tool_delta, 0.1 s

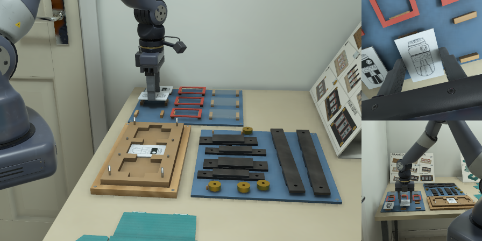R -82 441 1215, 0 100 -1, -14 -1 -99, 55. Base. Camera 480, -1 40 92, 100 2 0

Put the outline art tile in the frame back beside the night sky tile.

R504523475500500500498 B500500500
